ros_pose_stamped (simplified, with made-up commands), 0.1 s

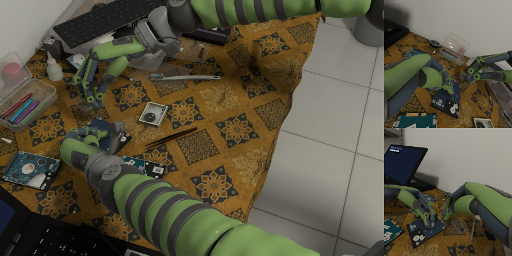R 934 12 799, 18 52 -84, 82 38 42, 0, tips 13 38 145, 23 46 143, 5 52 143. L 914 59 759, 23 -79 -57, -95 -30 4, 0, tips 15 -32 146, 22 -51 144, 0 -33 81. Camera 531 489 1453, 24 -58 -78, -92 -38 0
right_pose: {position: {x: 0.9335, y: 0.0115, z: 0.7992}, orientation: {x: -0.478, y: -0.831, z: -0.281, w: 0.051}}
right_gripper: {position: 0.0000}
right_thumb: {thumb_x: 0.0129, thumb_y: 0.0379, thumb_z: 0.1452}
right_index: {index_x: 0.0229, index_y: 0.0460, index_z: 0.1428}
right_middle: {middle_x: 0.0051, middle_y: 0.0516, middle_z: 0.1435}
left_pose: {position: {x: 0.9140, y: 0.0587, z: 0.7589}, orientation: {x: 0.720, y: -0.517, z: 0.364, w: 0.287}}
left_gripper: {position: 0.0000}
left_thumb: {thumb_x: 0.0146, thumb_y: -0.0319, thumb_z: 0.1460}
left_index: {index_x: 0.0216, index_y: -0.0508, index_z: 0.1445}
left_middle: {middle_x: -0.0005, middle_y: -0.0332, middle_z: 0.0806}

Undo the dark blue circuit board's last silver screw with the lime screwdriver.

right_pose: {position: {x: 0.9333, y: 0.0118, z: 0.7970}, orientation: {x: -0.478, y: -0.830, z: -0.281, w: 0.053}}
right_thumb: {thumb_x: 0.0136, thumb_y: 0.0551, thumb_z: 0.1427}
right_index: {index_x: 0.0210, index_y: 0.0416, index_z: 0.1409}
right_middle: {middle_x: 0.0052, middle_y: 0.0370, middle_z: 0.1354}
left_pose: {position: {x: 0.9140, y: 0.0586, z: 0.7556}, orientation: {x: 0.720, y: -0.517, z: 0.363, w: 0.285}}
left_thumb: {thumb_x: 0.0111, thumb_y: -0.0295, thumb_z: 0.1459}
left_index: {index_x: 0.0213, index_y: -0.0507, index_z: 0.1437}
left_middle: {middle_x: 0.0002, middle_y: -0.0335, middle_z: 0.0814}
